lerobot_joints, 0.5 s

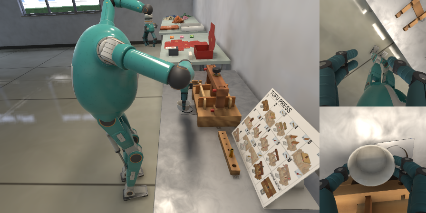R joints 64 61 -69 117 73 -81 2, 380 -195 825, 0 1 -100, 38 92 1, 71, tips 0 -47 145, 12 41 147, -12 40 146. L joints -3 126 20 125 -57 75 -20, 310 331 1070, 1 1 -100, 51 -86 0, 56, tips 0 37 146, 12 -36 147, -12 -36 146. Torso joints 481. Base. Camera 0 -1159 1418, 20 84 -51, 96 -26 -5
{"right_j1.pos": 64.0, "right_j2.pos": 60.5, "right_j3.pos": -68.8, "right_j4.pos": 116.5, "right_j5.pos": 72.9, "right_j6.pos": -80.8, "right_j7.pos": 1.9, "right_grip.pos": 56, "right_thumb_x.pos": 0.0, "right_thumb_y.pos": -47.3, "right_thumb_z.pos": 145.4, "right_index_x.pos": 11.5, "right_index_y.pos": 41.1, "right_index_z.pos": 146.6, "right_middle_x.pos": -11.5, "right_middle_y.pos": 39.7, "right_middle_z.pos": 146.5, "left_j1.pos": -3.0, "left_j2.pos": 126.2, "left_j3.pos": 20.4, "left_j4.pos": 125.0, "left_j5.pos": -57.4, "left_j6.pos": 74.8, "left_j7.pos": -19.6, "left_grip.pos": 44, "left_thumb_x.pos": 0.0, "left_thumb_y.pos": 37.0, "left_thumb_z.pos": 145.6, "left_index_x.pos": 11.5, "left_index_y.pos": -35.9, "left_index_z.pos": 146.8, "left_middle_x.pos": -11.5, "left_middle_y.pos": -36.1, "left_middle_z.pos": 146.4, "t1.pos": 481.0, "forward.pos": 0.0, "left.pos": 0.0, "turn_left.pos": 0.0}

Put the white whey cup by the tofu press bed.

{"right_j1.pos": 67.3, "right_j2.pos": 48.4, "right_j3.pos": -72.1, "right_j4.pos": 103.8, "right_j5.pos": 71.0, "right_j6.pos": -79.8, "right_j7.pos": -1.5, "right_grip.pos": 44, "right_thumb_x.pos": 0.0, "right_thumb_y.pos": -36.1, "right_thumb_z.pos": 144.7, "right_index_x.pos": 11.5, "right_index_y.pos": 30.9, "right_index_z.pos": 145.5, "right_middle_x.pos": -11.5, "right_middle_y.pos": 29.1, "right_middle_z.pos": 145.4, "left_j1.pos": -3.0, "left_j2.pos": 126.1, "left_j3.pos": 20.3, "left_j4.pos": 125.0, "left_j5.pos": -57.5, "left_j6.pos": 74.8, "left_j7.pos": -19.6, "left_grip.pos": 45, "left_thumb_x.pos": 0.0, "left_thumb_y.pos": 37.8, "left_thumb_z.pos": 145.6, "left_index_x.pos": 11.5, "left_index_y.pos": -36.0, "left_index_z.pos": 146.8, "left_middle_x.pos": -11.5, "left_middle_y.pos": -35.8, "left_middle_z.pos": 146.4, "t1.pos": 481.1, "forward.pos": 0.0, "left.pos": 0.0, "turn_left.pos": 0.0}
